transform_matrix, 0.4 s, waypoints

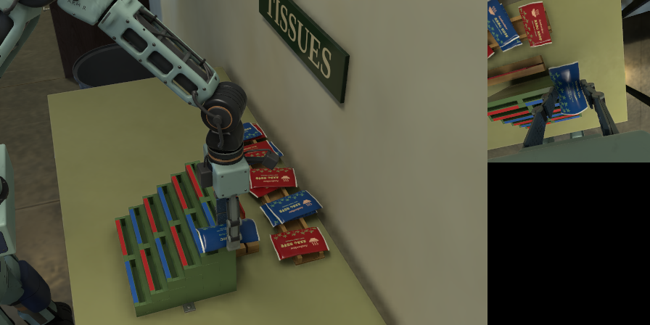R 499 -189 181, 0 0 -100, 0 -100 0, 57. Base. Camera 274 -968 971, 25 75 -61, 95 -32 -1
matrix: 1.000 -0.001 -0.003 0.499 -0.001 -1.000 -0.005 -0.189 -0.003 0.005 -1.000 0.181; gripper: 0.057
base: 0.000 0.000 0.000

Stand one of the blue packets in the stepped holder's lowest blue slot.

matrix: 1.000 0.002 -0.002 0.499 0.002 -1.000 -0.002 -0.189 -0.002 0.002 -1.000 0.177; gripper: 0.089
